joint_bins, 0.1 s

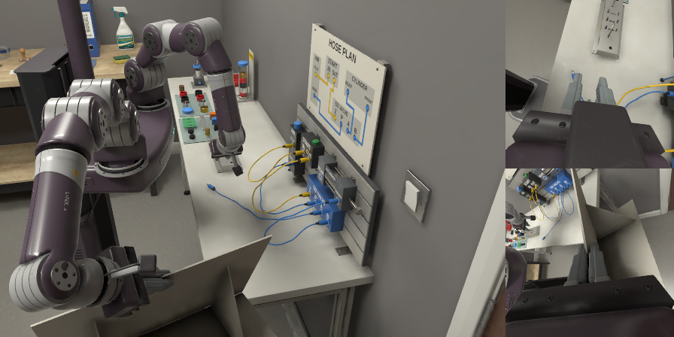R joints 84 50 18 50 -146 -101 -103, 223 -588 309, 49 61 -62, 36 -79 -49, 7. L joints -40 40 27 100 149 -57 -8, 294 119 163, -17 71 -68, 97 25 1, 27. Torso joints 820. Base. Camera 367 -1121 847, 2 86 -51, 100 -2 0

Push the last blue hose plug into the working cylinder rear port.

128 128 128 128 128 128 128 1 134 140 130 120 135 133 133 72 128 128 128 128
